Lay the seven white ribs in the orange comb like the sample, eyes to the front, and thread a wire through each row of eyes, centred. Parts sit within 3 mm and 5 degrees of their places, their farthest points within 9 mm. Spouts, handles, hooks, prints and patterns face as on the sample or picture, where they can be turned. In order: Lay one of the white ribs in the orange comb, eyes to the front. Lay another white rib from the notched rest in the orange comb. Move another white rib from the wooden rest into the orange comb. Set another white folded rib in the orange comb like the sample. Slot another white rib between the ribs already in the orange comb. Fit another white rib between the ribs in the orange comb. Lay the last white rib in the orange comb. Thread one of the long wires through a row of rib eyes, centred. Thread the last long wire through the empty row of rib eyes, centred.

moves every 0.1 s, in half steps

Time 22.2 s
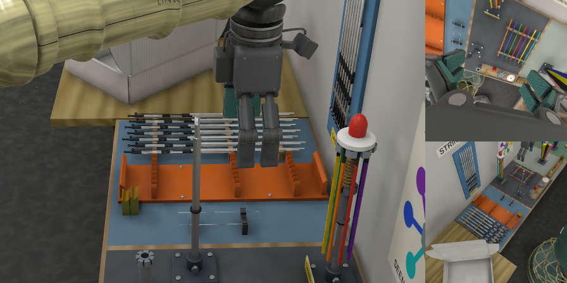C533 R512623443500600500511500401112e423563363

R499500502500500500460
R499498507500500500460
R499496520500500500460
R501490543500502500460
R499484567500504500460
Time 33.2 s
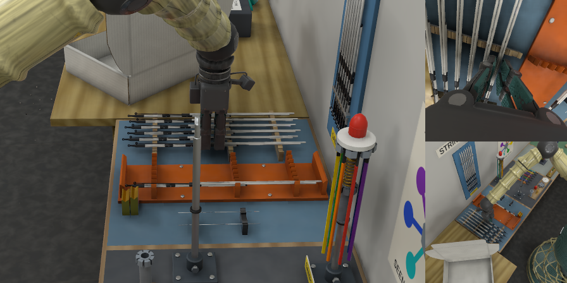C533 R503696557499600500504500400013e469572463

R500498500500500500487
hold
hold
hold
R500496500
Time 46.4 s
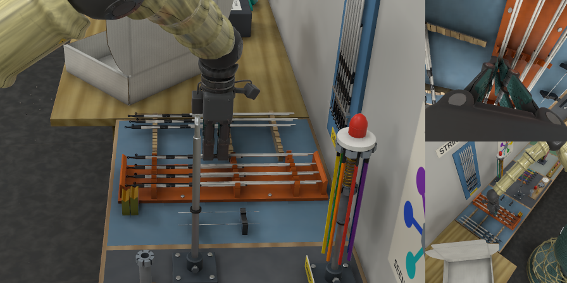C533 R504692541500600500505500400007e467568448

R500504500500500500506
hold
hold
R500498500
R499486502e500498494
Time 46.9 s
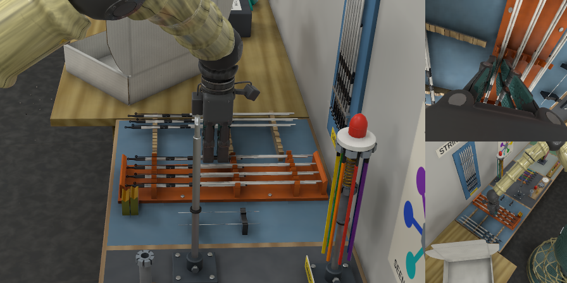C533 R504693541500600500505500400013e467568448

R498474509e497494497
R495474537500502500500e497496526
R489482572e498502556
R484492599e501510579
R484498609e501518589
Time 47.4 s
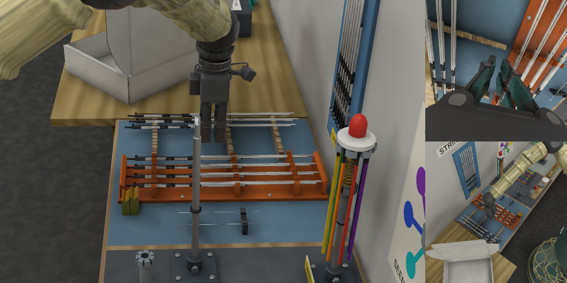C533 R502688554499600500504500400013e467568457

R485504605e499522588
R487506593e500522578
R492508566e501518555
R495514537e501516533
R497510516
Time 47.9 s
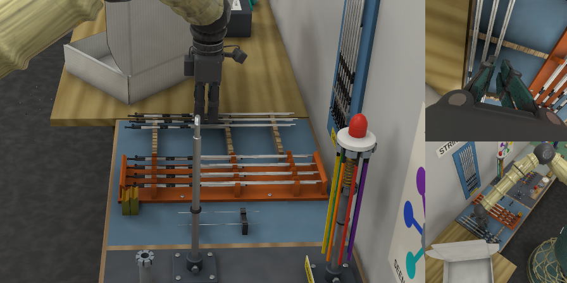C533 R499690575499600500504500400013e467573475

hold
R500498500
hold
R500504500
R500514500
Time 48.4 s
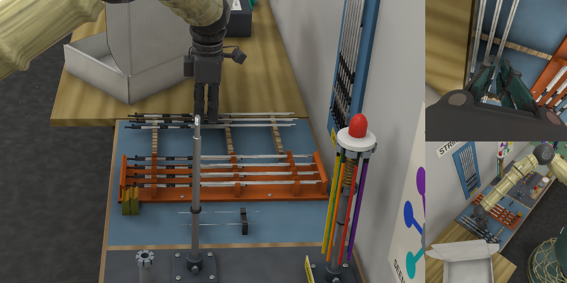C533 R499691575500600500504500400013e467574476

R500526500
R500526500
R500520500
R500510500
R499504502
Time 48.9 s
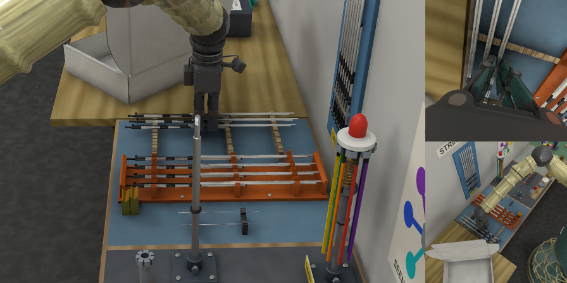C533 R499696575499600500504500400013e468576477

hold
R500500500500500500487
hold
hold
hold
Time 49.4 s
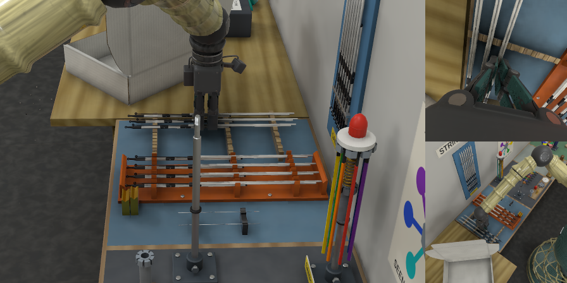C533 R499696576500600500504500400007e468576478

R500498500
R500488500
R500472497e497490487
R501454480e494478469
R504448459e491468451
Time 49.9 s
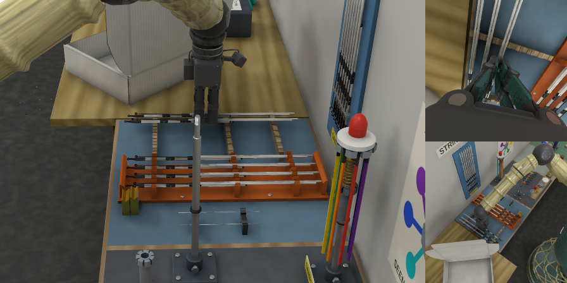C533 R499692575500600500504500400007e467573474

R506466427e495468431
R509488403e499474418
R512502390e499480411
R513502388e498482409
R512500390e497484411
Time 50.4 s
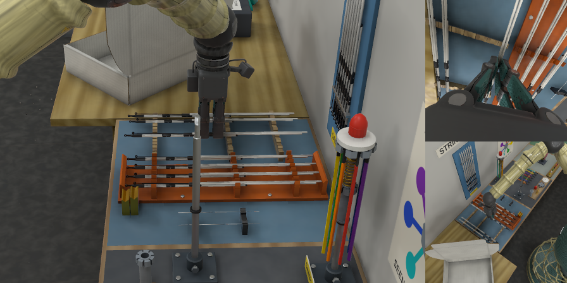C533 R502687549500600501504501400007e466566453

R512500392e492488413
R510500398e490492419
R509502408e489494426
R508500434e491496448
R505500460e494498469
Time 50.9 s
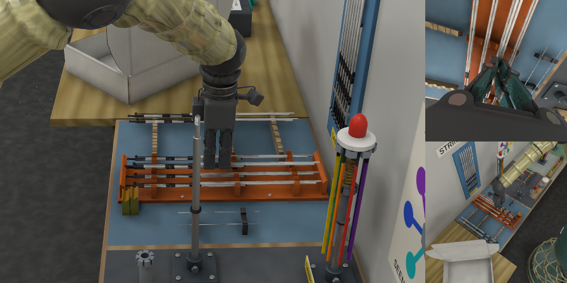C533 R505687524500600501504501400007e463564431

R501500483e497498487
hold
hold
hold
R500510500
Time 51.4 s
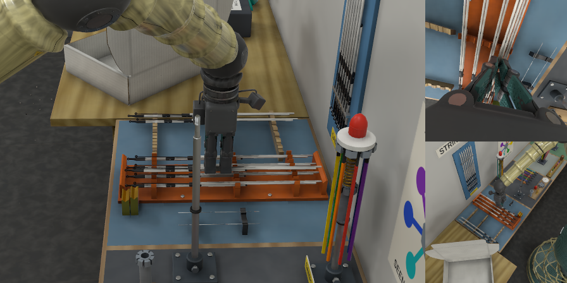C533 R505687522499600500504500400007e463564430

R502520501500498500500
R502522501
R500516500
R497510500
R499506502500500500510
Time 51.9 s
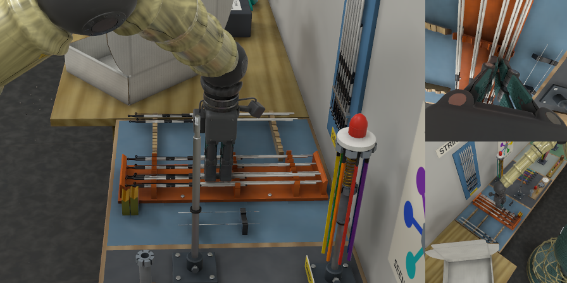C533 R505691522499600500505500400007e465565431

R502502501500500500506
hold
R500502500
R499500502
R499490504
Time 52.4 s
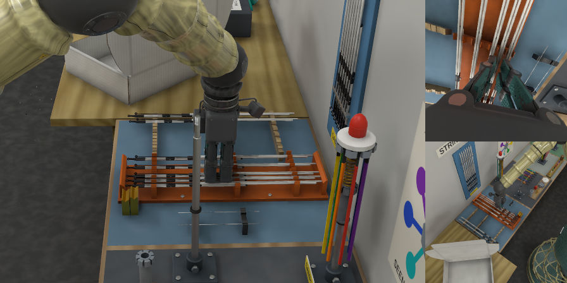C533 R505691522499600500505500400013e465565432

R500478513e496494502
R497478544500502500500e501496527
R494486576e507502560
R494496600e511508583
R493500611e512514591
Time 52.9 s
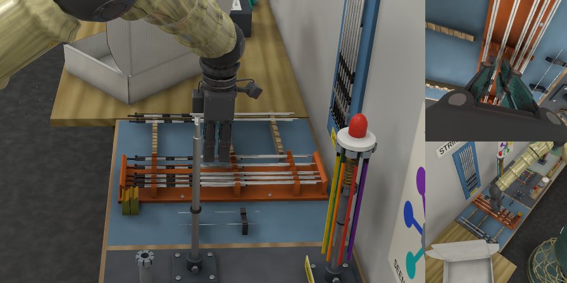C533 R504688536499600500504500400013e466565443

R491502613e510518594
R491500613e507520592
R491500613e505522590
R493502611501500498500e502526591
R493504604e499528585
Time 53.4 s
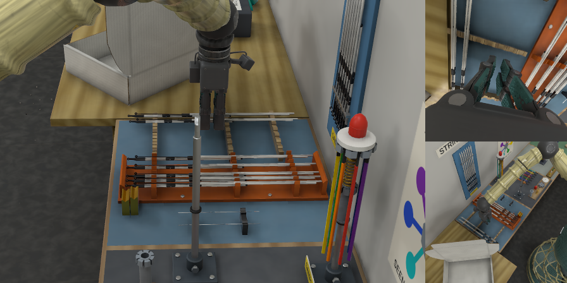C533 R502688566499600500504500400013e467571468

R494504591e498528574
R496508564
R499512538
R500510516
hold
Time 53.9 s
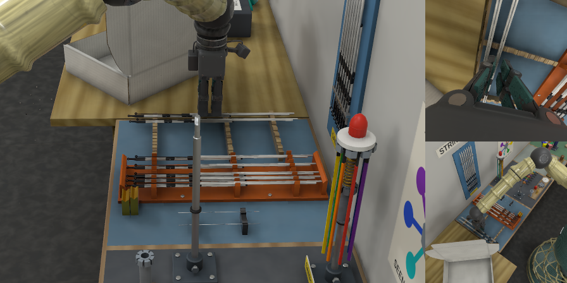C533 R501690582499600500504500400013e467577481

hold
hold
R500514500
R500528500
R498528499
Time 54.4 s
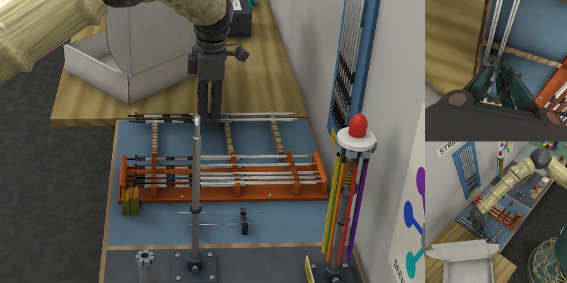C533 R501693582500600500504500400013e467578482

R498518499
R500510500
R500506500
hold
R500500500500500500487
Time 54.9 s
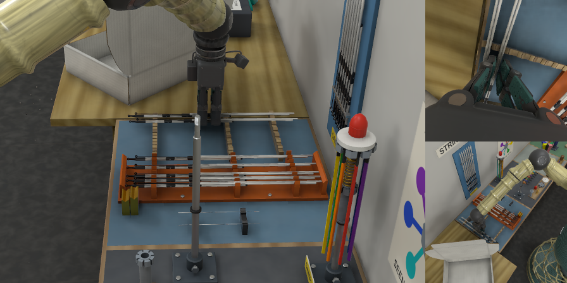C533 R501696582500600500504500400013e468579483

hold
hold
hold
R500498500
R498488499e501496493
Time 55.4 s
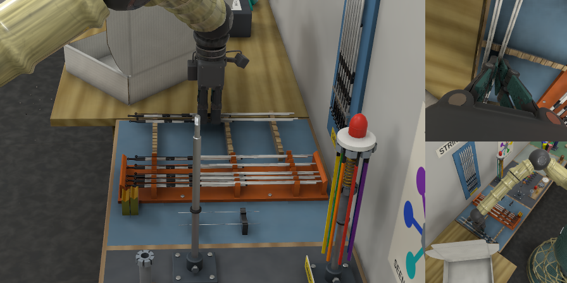C533 R501696582500600500504500400007e468579483

R500474497e497488487
R501456483e493476474
R501448462e492466457
R504462430e496464434
R506486403e501470418
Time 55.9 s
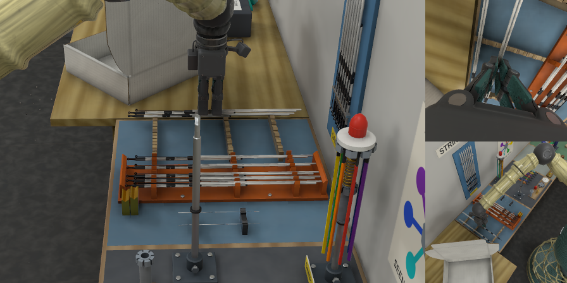C533 R501686573500600500504500400007e466572473

R508500394e502476410
R509502393e500478413
R508500391e497480414
R506500393e494482411
R506502400e493488418
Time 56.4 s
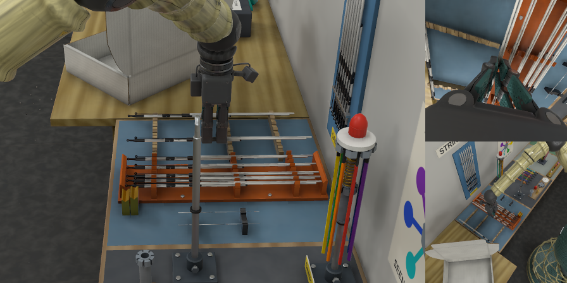C533 R503686547500600501504501400007e466566449

R505502410e491490427
R504500433e493492447
R502500460e496496471
R501500483
hold
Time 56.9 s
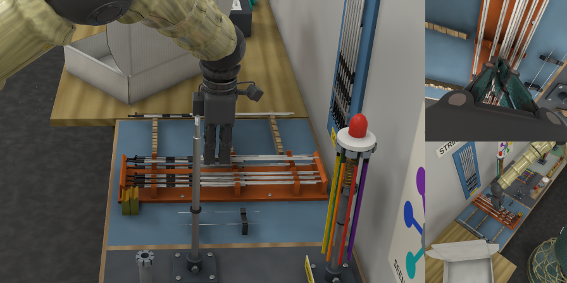C533 R504687529500600500504501400007e464564436

hold
hold
R502512501500498500500
R502522501
R499522502
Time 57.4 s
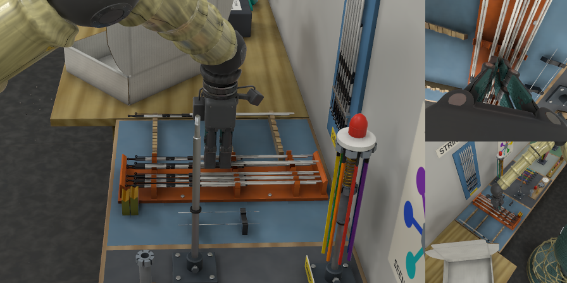C533 R505690529499600500505500400007e465565437

R499516502
R500510500
R500506500500500500510
R500502500500500500506
hold
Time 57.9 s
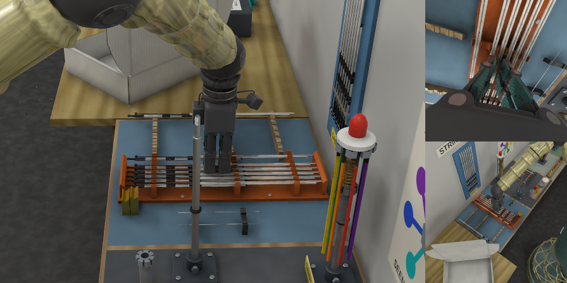C533 R505691529499600500505500400013e466566438

hold
R499500502
R499490504
R498480512e496496502
R496478541e501498527
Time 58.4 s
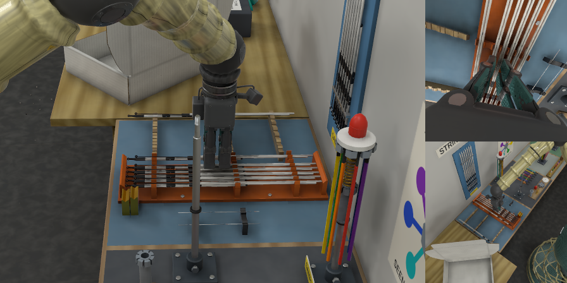C533 R504689531500600500505500400013e465565438

R494486573500502500500e506504558
R493496599e507510582
R490500609e507516592
R490500612e505520593
R490500612e505522590
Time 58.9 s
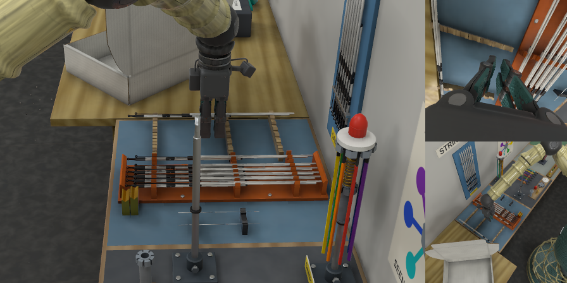C533 R502688558499600500504500400013e467568458

R491502610e501524589
R490500609e499528588
R490504602e496528583
R493504589e494526573
R496510564e497524553
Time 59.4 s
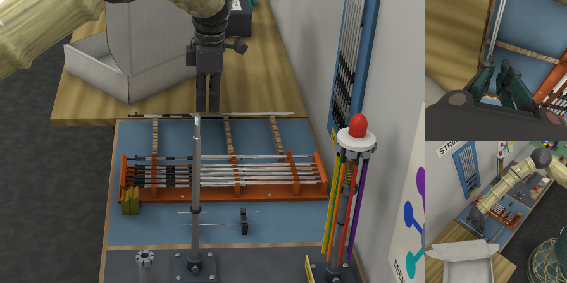C533 R500689585499600500504500400013e466576482

R497514534e501518530
R500508513
hold
R500500500
hold
R501502498
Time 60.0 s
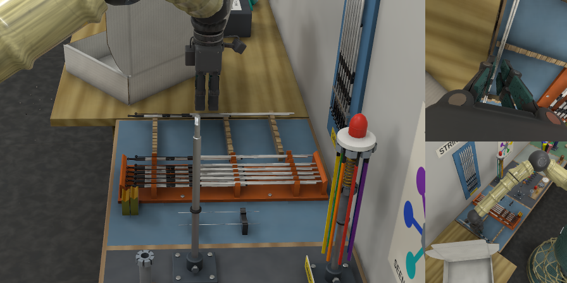C533 R500690588499600500504500400013e466578486

R500514500
R500526500
R500528500
R500518500
R500508500
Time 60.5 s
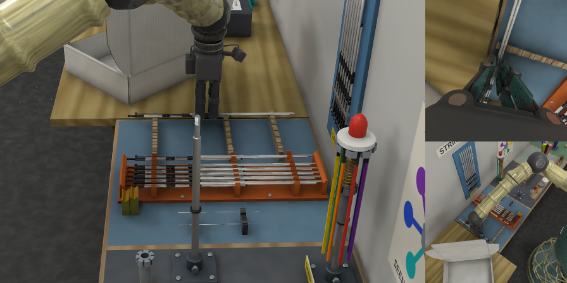C533 R500696588499600500504500400013e467580487

R500504500
hold
R500500500500500500487
hold
hold
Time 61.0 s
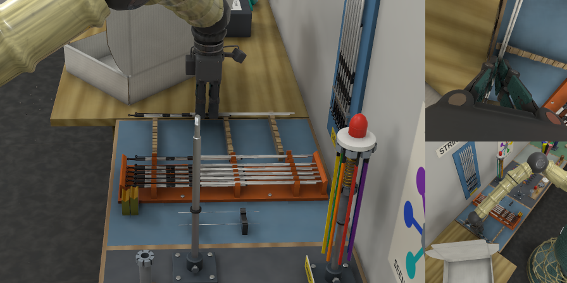C533 R500696588500600500504500400007e467581487

hold
R500498500
R498488499
R500474497
R500456484e496478473
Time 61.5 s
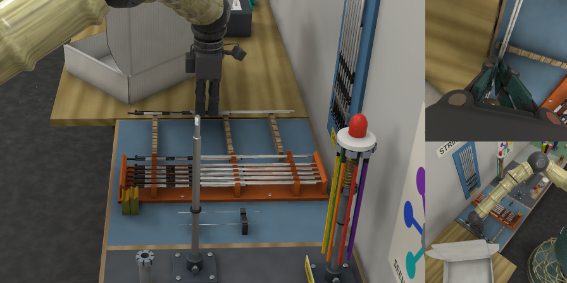C533 R500693588500600500504500400007e467579487

R501448464e496468455
R505464431e500464435
R509486406e503468419
R509500396e505474413
R511502394e502476413
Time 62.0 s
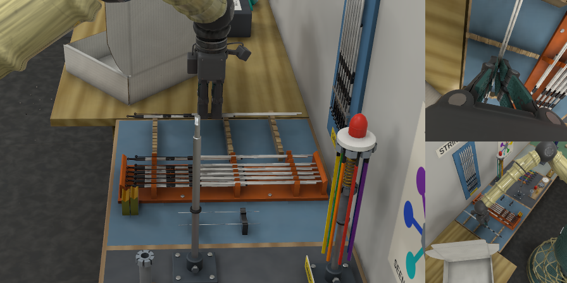C533 R501686569500600501504501400007e467571469

R509500393e500478413
R508502394e497482414
R509500403e494484420
R508502413e495488431
R506500437e496492449
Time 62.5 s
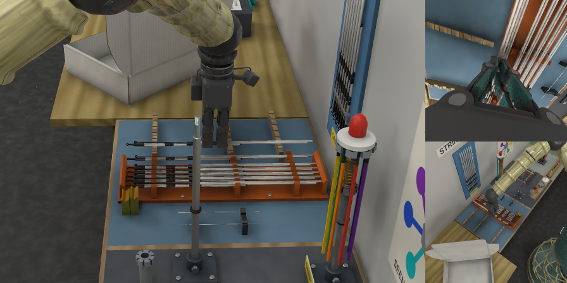C533 R504687542500600501504501400007e466566446

R504500461e496496471
R501500483e497498487
Re500498497
hold
hold
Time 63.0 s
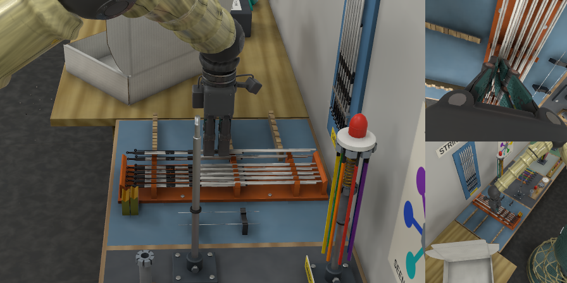C533 R504687537499600500504500400007e465565442

R499510502
R500520503500498500500
R502522501
R500516500
R500510500
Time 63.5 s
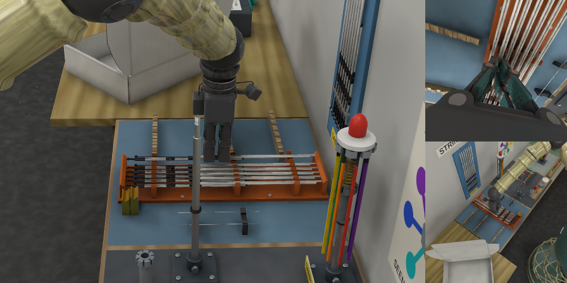C533 R504691537499600500505500400007e467567444

R500506500500500500510
R500504500500500500506
hold
hold
R500502500
